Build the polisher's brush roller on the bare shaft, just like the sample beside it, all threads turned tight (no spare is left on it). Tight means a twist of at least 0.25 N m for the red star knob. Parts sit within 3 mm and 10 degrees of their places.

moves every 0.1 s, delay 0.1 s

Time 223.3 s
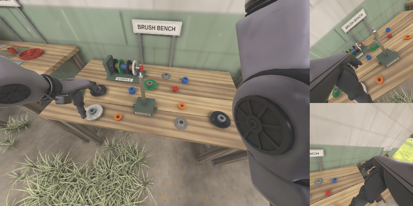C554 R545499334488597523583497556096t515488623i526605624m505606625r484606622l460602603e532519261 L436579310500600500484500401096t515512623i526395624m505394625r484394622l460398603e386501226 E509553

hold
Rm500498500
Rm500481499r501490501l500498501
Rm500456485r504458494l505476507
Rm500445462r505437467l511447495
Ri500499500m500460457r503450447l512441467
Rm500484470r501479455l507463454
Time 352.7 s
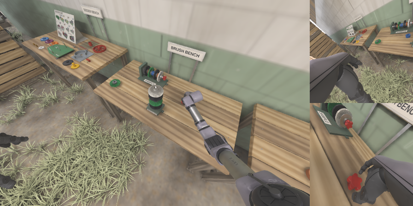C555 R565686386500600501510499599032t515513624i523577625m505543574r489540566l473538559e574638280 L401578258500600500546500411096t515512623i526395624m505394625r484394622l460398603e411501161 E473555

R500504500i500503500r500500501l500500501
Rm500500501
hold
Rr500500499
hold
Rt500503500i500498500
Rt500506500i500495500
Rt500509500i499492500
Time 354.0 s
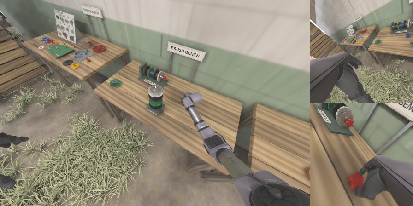C555 R565687387500600502510498599017t515524625i522569626m505544575r489540566l473538560e574638280 L401578258500600500546500411096t515512623i526395624m505394625r484394622l460398603e411501161 E473555

Rt502520494i499482494m500500497
Ri499482494m500500497r500500497l500500498
Rt503520494i498480493m500500497r500500497l500500498
Rm500500497l500500498
R500497500t504520494i498479493m500500497r500500497l500500498
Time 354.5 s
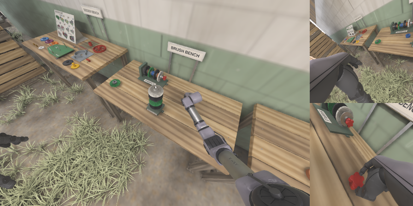C555 R565687386500600502510498599014t513527624i522567625m505544569r489540561l473538556e574638280 L401578258500600500546500411096t515512623i526395624m505394625r484394622l460398603e411501161 E473555

R499486500m500500497l500500498
R497473500500498500500t504521494i498478493m500500497r500501497l500501498
R491463499500492500500t505521494m500500497l500501498
R484460498500486500500
R479464497500483500500i498479492m500501498r500501499l500501498
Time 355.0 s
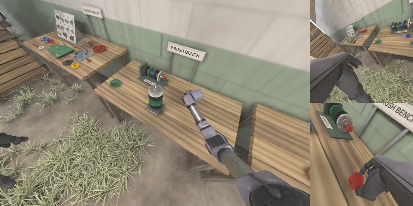C555 R563675386500600502503498600014t514526624i522567625m505544565r488541557l473538553e577637281 L401578258500600500546500411096t515512623i526395624m505394625r484394622l460398603e411501161 E473555

R477467497500482500500
R477470497499482500500
R477471498499481500500r500501499l500501500
R477471498500481500500
R477471497500481501500
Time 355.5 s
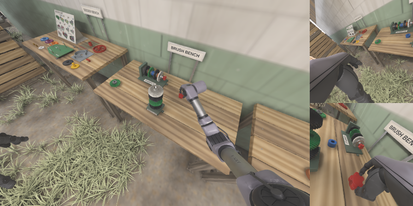C555 R551659384500600502469498595014t514526624i522567625m505545563r488542556l472540551e576633286 L401578258500600500546500411096t515512623i526395624m505394625r484394622l460398603e411501161 E473555

R478471497500482501500
R478471497500481500500
R477471497499481500500
R477471497499481500500
R478471498500482500500
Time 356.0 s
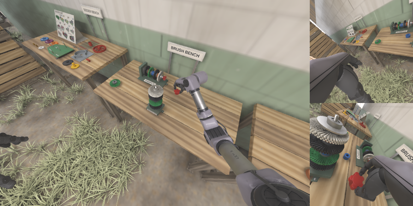C555 R539643383499600501439499579014t514526624i522567625m505545563r488543556l472540551e571627293 L401578258500600500546500411096t515512623i526395624m505394625r484394622l460398603e411501161 E473555

R477471497500482500500
R477470497499482501500
R477471497499481501500
R477471497500481500500
R477471497500482500500
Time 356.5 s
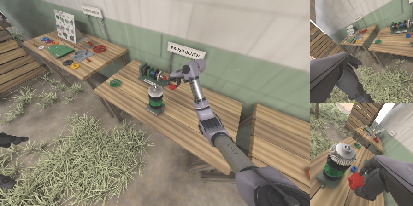C555 R527628381499600501416498554014t514526624i522567625m505545563r488543556l472540551e562618302 L401578258500600500546500411096t515512623i526395624m505394625r484394622l460398603e411501161 E473555

R473472496500482500500
R468474496500483500500
R459482494499487500500
R454492492499492500500
R460500491
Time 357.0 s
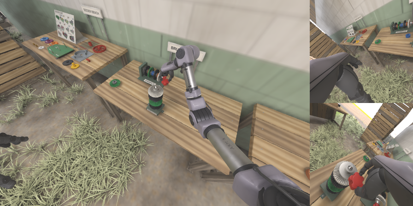C555 R509616378499600500404499528014t514526624i522567625m505545563r488543556l472540551e546608306 L401578258500600500546500411096t515512623i526395624m505394625r484394622l460398603e411501161 E473555

R470502493
R485502497t506522493
R495500500
hold
hold
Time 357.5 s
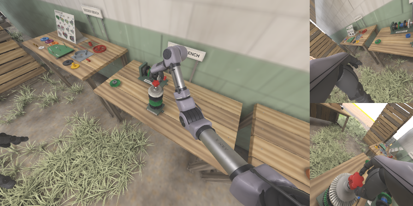C555 R499616376499600500404499527015t515526624i522567625m505545563r488543556l472540551e539608305 L401578258500600500546500411096t515512623i526395624m505394625r484394622l460398603e411501161 E473555

hold
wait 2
R500501500
R500504500
R500506500
R500506500t503522494
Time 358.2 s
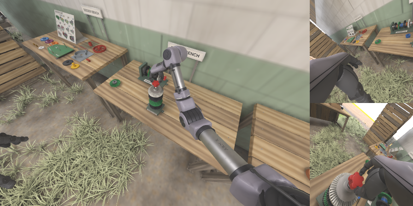C555 R499618376499600500404499527015t516526624i522567625m505545563r488543556l472540551e540609304 L401578258500600500546500411096t515512623i526395624m505394625r484394622l460398603e411501161 E473555

R500505500
R500505500
R500505500
R500505500
R500505500
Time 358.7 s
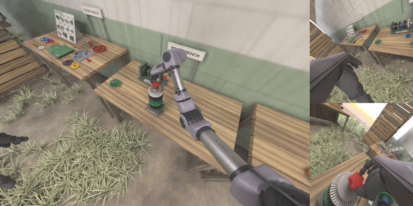C555 R499621376498600500404499527015t515526624i522566625m505545563r488543556l472540551e540610304 L401578258500600500546500411096t515512623i526395624m505394625r484394622l460398603e411501161 E473555

R501505501501500500500
R501506501
R500500500
hold
R500500501
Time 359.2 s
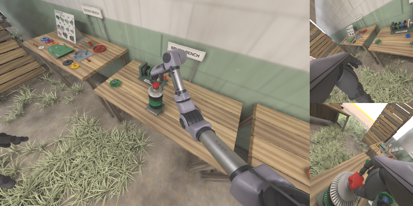C555 R499621376498600501404498527015t515525624i522566625m505545563r488543556l472540551e540610304 L401578258500600500546500411096t515512623i526395624m505394625r484394622l460398603e411501161 E473555

hold
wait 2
R502500501500514500500
R503500500500528500500
R504500499500534500500
R503500499500534500500
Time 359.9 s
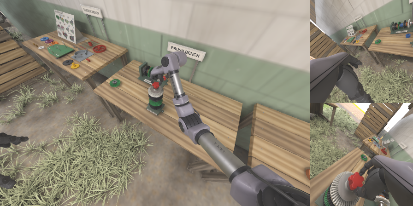C555 R499621376499600501417499555015t514526624i522566625m505545563r488543556l472540551e538616299 L401578258500600500546500411096t515512623i526395624m505394625r484394622l460398603e411501161 E473555

R503500499500535500500
R503500498501535500500
R503500498501535500500
R502500498500534500500
R502500498500534499500
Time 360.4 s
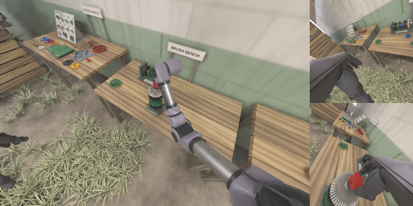C555 R501621375498600502465498594015t514526624i522566625m505545563r488543556l472540551e528622291 L401578258500600500546500411096t515512623i526395624m505394625r484394622l460398603e411501161 E473555

R501500497500532499500
R501500498500521499500
hold
Rt506522493
hold
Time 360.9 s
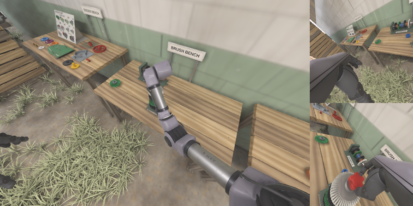C555 R501621374500600502496498600015t514526624i522566625m505545563r488543556l472540551e522621287 L401578258500600500546500411096t515512623i526395624m505394625r484394622l460398603e411501161 E473555

Rt504517496i498484495
Rt501506499i500495499
R500500500500499500500t499500500i500501500
Rt499500500
R500500500500501500500t500499500
Ri500501500
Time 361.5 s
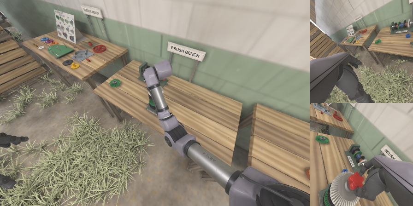C555 R501621374500600502495498600017t514524625i522568625m505545563r488543556l472540551e522621288 L401578258500600500546500411096t515512623i526395624m505394625r484394622l460398603e411501161 E473555

Rt500497500i500503500
R500500501t500492499i500507500m500499503r500499503l500499502
R498499503t501490499i501508500m500499507r500498506l500498505
R496499504t501494500i501505500m500498507r500497507l501498506
R493500504t501499500m500500506r500499506
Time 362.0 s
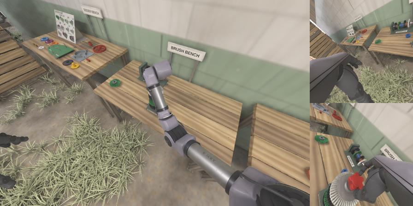C555 R501620375500600502496498600029t514515624i523576625m505543568r488541560l473538555e521620288 L401578258500600500546500411096t515512623i526395624m505394625r484394622l460398603e411501161 E473555

R489500503m500500504r500500504l500500503
R485500503t502504500m500501503l500500502
R481500505r500500502
R481500504t503506500m500500501
R490500487500498500500t503506500
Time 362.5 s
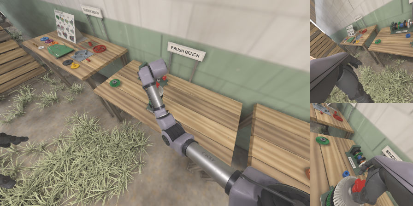C555 R494621377500600501496499600031t514514624i523577625m505544574r489540566l473538559e517616288 L401578258500600500546500411096t515512623i526395624m505394625r484394622l460398603e411501161 E473555

R502501472500497500500
R513502479500496500500t500501500
R520501497500496500500t499498500
R524499508500496500500
R525499507500496500500
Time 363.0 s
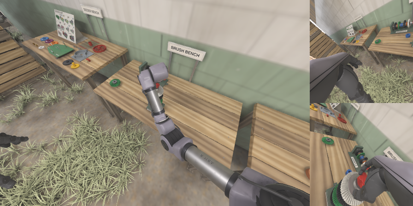C555 R497621370500600502489498599028t516517624i523578625m505543574r489540566l473538559e521622285 L401578258500600500546500411096t515512623i526395624m505394625r484394622l460398603e411501161 E473555

R526499501500496500500i500498500
R523500500500497500500i500497500
R511500514500497500500
R497500527499496500500i500496500
R485499519500496500500i500499500
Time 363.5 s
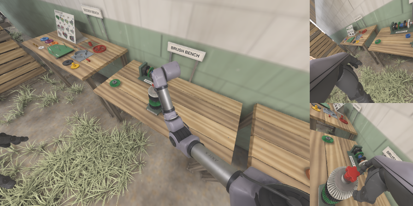C555 R506621375499600502483498598028t515516624i523576626m505543574r489540566l473538559e528621291 L401578258500600500546500411096t515512623i526395624m505394625r484394622l460398603e411501161 E473555

R480500501500496500500i500501500
R477501490500496500500
R476501491500496500500
R473500496501496500500
R476500497501497500500t504504500
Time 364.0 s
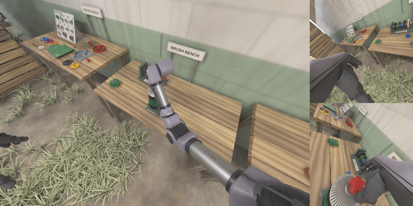C555 R496621376500600501475499597032t512513624i523577626m505543574r489540566l473538559e521619289 L401578258500600500546500411096t515512623i526395624m505394625r484394622l460398603e411501161 E473555

R490501485500497501500
R507500474500496501500t503505500
R518501483500496500500t500501500
R520501501500496500500
R521500512500496500500t499499500
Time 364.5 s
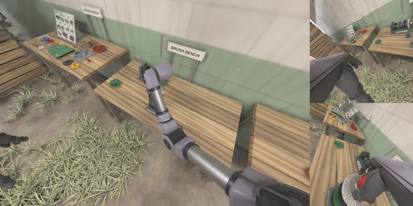C555 R496621369499600502469498595028t516517624i523577626m505543574r489540566l473538559e523623286 L401578258500600500546500411096t515512623i526395624m505394625r484394622l460398603e411501161 E473555

R524499512500496500500t499499500
R526500507499497499500i500497500
R523500506500497499500i500496500
R507500517500496500500i500496500
R490500526500496500500i500496499
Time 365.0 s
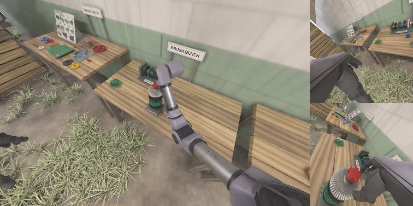C555 R507621374500600502462498592029t515516624i523577626m505543574r489540566l473538559e533623292 L401578258500600500546500411096t515512623i526395624m505394625r484394622l460398603e411501161 E473555

R481499515500496500500i500499500
R480500496500496500500i500501500
R481501485500496500500
R478501486500496501500
R475501491500497501500
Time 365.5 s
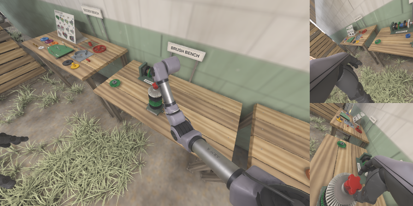C555 R498621376500600501455499589030t512514624i523576626m505543574r489540566l473538559e527620292 L401578258500600500546500411096t515512623i526395624m505394625r484394622l460398603e411501161 E473555

R477501492500497500500t504503500
R493500483500496500500t504505500
R513500476500496500500t503505500
R521501488500496500500t500502500
R520500506500496500500t499500500
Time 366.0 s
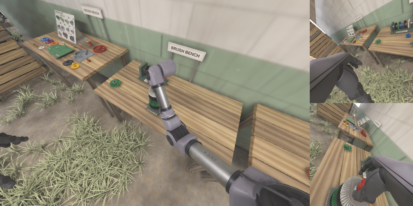C555 R496621368499600502449498586027t516517624i523576626m505543574r489540566l473538559e527624288 L401578258500600500546500411096t515512623i526395624m505394625r484394622l460398603e411501161 E473555

R518499516500496500500t499499500
R521499517500497500500
R524500513500497500500
R521499511500497500500i500496500
R503499517500496500500i500496500
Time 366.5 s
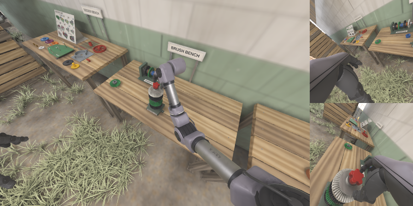C555 R505621375499600501443498582030t515517624i523579626m505543574r489540566l473538559e538622295 L401578258500600500546500411096t515512623i526395624m505394625r484394622l460398603e411501161 E473555

R484500523500496500500i500496500
R478500511500496500500i500499500
R481500492501496500500i500501500
R484501481501497500500
R482501481500496501500
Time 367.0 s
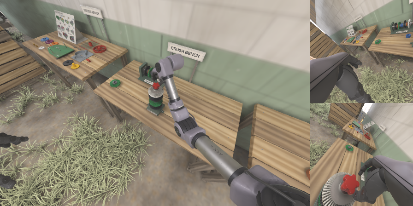C555 R499621378499600502437498578029t513515624i523576626m505543574r489540566l473538559e532619295 L401578258500600500546500411096t515512623i526395624m505394625r484394622l460398603e411501161 E473555

R478501486500496501500
R480501488500496500500t503503500
R497501482500497500500t504505500
R517500478500496500500
R523500493499496500500t500502500
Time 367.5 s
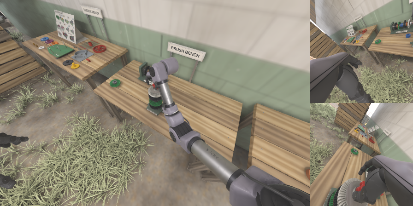C555 R494621369499600502432498573028t516516624i523576626m505543574r489540566l473538559e531623291 L401578258500600500546500411096t515512623i526395624m505394625r484394622l460398603e411501161 E473555

R518500511499496500500t499500500
R514499521500496500500t499499500
R516499520500497500500
R521500517500497500500
R521500514500497500500
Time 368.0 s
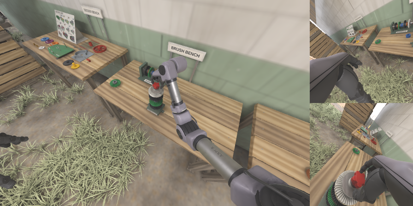C555 R503621374499600501427498568029t515517624i523579626m505543574r489540566l473538559e540620297 L401578258500600500546500411096t515512623i526395624m505394625r484394622l460398603e411501161 E473555

R514500508i500496499
hold
Ri500499500
R500500500
R498500502500499500500
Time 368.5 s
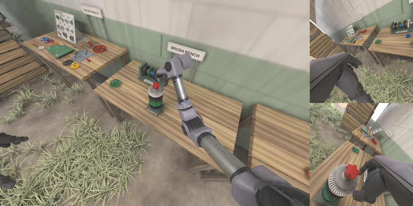C555 R507621377499600501425498567028t515516624i523576625m505543574r489540566l473538559e543619299 L401578258500600500546500411096t515512623i526395624m505394625r484394622l460398603e411501161 E473555

R485500510500498500500i500501500
R473499516500497500500
R475499505501496500500
R484500488501496500500
R490502478500496500500
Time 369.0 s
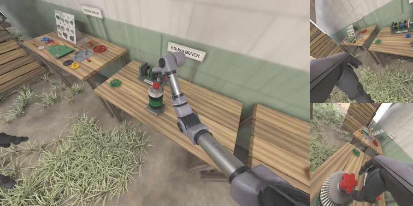C555 R499621380499600501422498563028t515516624i523577625m505543574r489540566l473538559e536615299 L401578258500600500546500411096t515512623i526395624m505394625r484394622l460398603e411501161 E473555

R487501478500496500500
R482501481500496500500
R483501483500496501500t503503500
R502500482499496501500t504505500
R522500484499496500500t503505500
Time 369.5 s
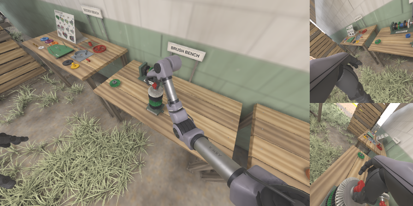C555 R492621370498600501418498557031t515514624i523577625m505543574r489540566l473538559e533620295 L401578258500600500546500411096t515512623i526395624m505394625r484394622l460398603e411501161 E473555

R526501498500496500500t500502500
R516501514500497500500t499500500
R509499522500497500500t499499500
R511499523500496500500i500498500
R516499521500496500500i500497500
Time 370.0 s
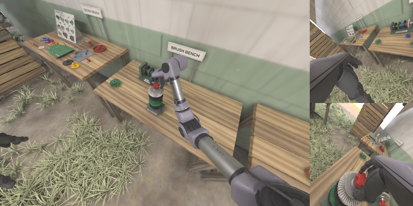C555 R501622373498600501414498551029t515517624i523579626m505543574r489540566l473538559e542618299 L401578258500600500546500411096t515512623i526395624m505394625r484394622l460398603e411501161 E473555

R515499519500497500500i500496500
R495499517500497500500
R476500514500496500500i500496500
R475500499501496500500i500499500
R486500484501497499500i500501500
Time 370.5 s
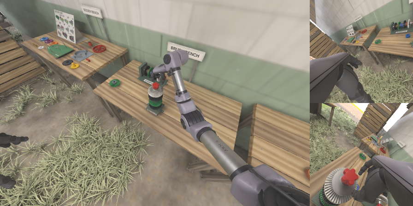C555 R499621382498600500410498544027t515517624i523575626m505543574r489540566l473538559e538610303 L401578258500600500546500411096t515512623i526395624m505394625r484394622l460398603e411501161 E473555

R494502476500497499500
R492501476500496500500
R487501478500496501500
R487501480499496501500t503503500
R505501483499496500500t504504500
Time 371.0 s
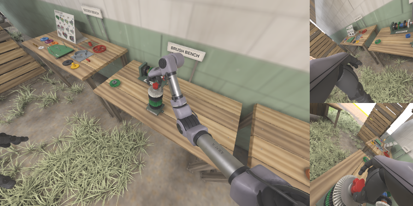C555 R494621371498600501408498538031t513513624i523576626m505543574r489540566l473538559e535617298 L401578258500600500546500411096t515512623i526395624m505394625r484394622l460398603e411501161 E473555

R525500489500496500500t503505500
R525500504500496500500t500502500
R512500517499496500500t499500500
R503499524499496500500
R505499526500497500500t499499500
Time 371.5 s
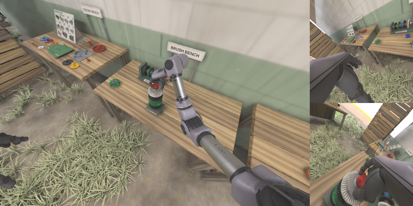C555 R500622371498600500405498531028t516517624i523578626m505543574r489540566l473538559e542615302 L401578258500600500546500411096t515512623i526395624m505394625r484394622l460398603e411501161 E473555

R511499525501497500500
R510500521501497500500
R491500515500496500500i500497499
R473500507500496500500
R475500494501496500500i500499500
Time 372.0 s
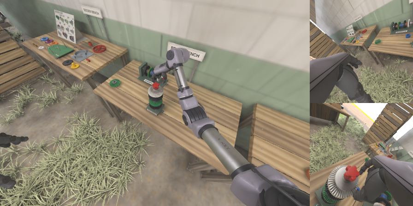C555 R500622382498600500403498524028t515517624i523576625m505543574r489540566l473538559e539604307 L401578258500600500546500411096t515512623i526395624m505394625r484394622l460398603e411501161 E473555

R491500482501497500500i500501501
R500501476500496500500
R498501475500496500500t502500500
R492501476500496500500t503501500
R492501478499496500500t504502500
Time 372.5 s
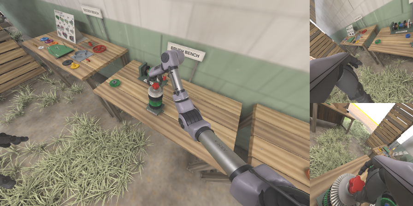C555 R495622372498600501402498518031t512513624i523576626m505543574r489540566l473538559e538613302 L401578258500600500546500411096t515512623i526395624m505394625r484394622l460398603e411501161 E473555

R509501485499496500500t504504500
R527500495499496500500t503505500
R524500509499496500500t500502500
R508499520500497500500t499500500
R496499524500498500500
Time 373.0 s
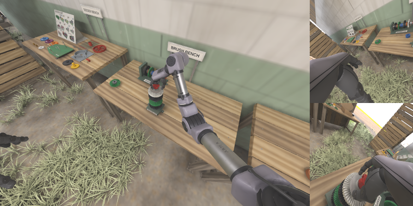C555 R502622370498600500401498510028t516517624i523577626m505543574r489540566l473538559e543612303 L401579258500600500546500411096t515512623i526395624m505394625r484394622l460398603e411501161 E473555

R496499523t499499500i500498499
R499499516
Ri500498499
hold
Ri500497500
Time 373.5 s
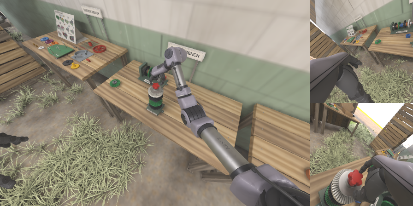C555 R500622377498600500400498509029t515516624i523578625m505543574r489540566l473538559e541606306 L401578258500600500546500411096t515512623i526395624m505394625r484394622l460398603e411501161 E473555

hold
hold
R498500499500499500500t500503500i500500501
R496500499500498500500t500507500i500501500
R495501498500498500500t500510500
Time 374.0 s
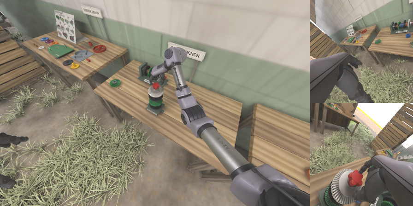C555 R500622377498600500400498508027t515518624i523577626m505543574r489540566l473538559e540605306 L401578258500600500546500411096t515512623i526395624m505394625r484394622l460398603e411501161 E473555

R495501498500498500500t500511500
Rt500500499i500496500
Rt501507498i499487498m500500498r500500498l500500499
Rt502518495i498478495m500500497r500500497l500500497
Rt502525492i498475492m500500497r500500497
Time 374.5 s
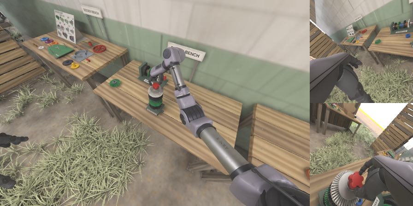C555 R498622376498600500400498506016t515525624i523570625m505543573r489540565l473538559e540605306 L401578258500600500546500411096t515512623i526395624m505394625r484394622l460398603e411501161 E473555

Ri498480493m500500497r500500497l500500498
R499499500t503527491i498477492m500500497r500500497l500500498
Rm500500497r500500497l500500498
Rm500500497r500500497l500500498
Rt505527491m500500497r500501497l500501498
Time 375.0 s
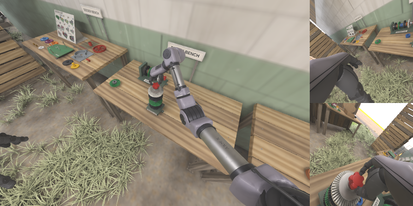C555 R498622376498600500400498506013t513527624i522567624m505544568r489540560l473538555e540605306 L401578258500600500546500411096t515512623i526395624m505394625r484394622l460398603e411501161 E473555

hold
R500499501500502500500m500500497r500501498l500501498
R500499501500511500500
R501500501501522500500
R502500501501528501500t506527491m500501499r500501499l500501499
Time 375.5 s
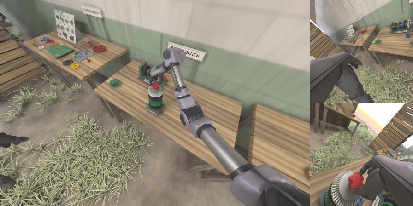C555 R499622376499600500401499516013t513527624i522567624m505544564r488542557l473539552e540610304 L401578258500600500546500411096t515512623i526395624m505394625r484394622l460398603e411501161 E473555

R502499501500530501500
R502499501500530500500
R502500500500529500500
R502500500501530500500
R502499500500530500500t508527491
